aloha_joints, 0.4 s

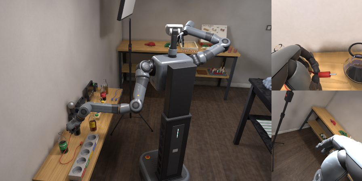R joints 51 109 -22 126 97 -73 44, 506 -315 518, 0 0 -100, 100 0 0, 96, tips 17 -13 122, 29 106 123, 6 107 125, -18 107 121. L joints -40 20 64 90 32 -59 40, -30 778 103, 19 -2 -98, 19 -98 6, 0, tips 17 -36 107, 24 -52 109, 6 -45 63, -14 -42 56. Torso joints 753. Base. Camera -1252 681 1084, 84 -26 -49, -29 -96 1
[-0.692, 0.357, 1.111, 1.573, 0.557, -1.030, 0.702, 0.00, 0.017, -0.036, 0.107, 0.024, -0.052, 0.109, 0.006, -0.045, 0.063, -0.014, -0.042, 0.056, 0.883, 1.904, -0.390, 2.198, 1.696, -1.276, 0.764, 1.00, 0.017, -0.013, 0.122, 0.029, 0.106, 0.123, 0.006, 0.107, 0.125, -0.018, 0.107, 0.121, 0.753, 0.000, 0.000, 0.000]

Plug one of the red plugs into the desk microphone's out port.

[-0.747, 0.344, 1.212, 1.811, 0.530, -1.207, 0.831, 0.00, 0.018, -0.041, 0.105, 0.024, -0.047, 0.105, 0.006, -0.045, 0.063, -0.013, -0.042, 0.056, 0.883, 1.906, -0.390, 2.198, 1.698, -1.273, 0.763, 1.00, 0.017, -0.013, 0.122, 0.029, 0.106, 0.124, 0.006, 0.107, 0.125, -0.018, 0.107, 0.121, 0.753, 0.000, 0.000, 0.000]
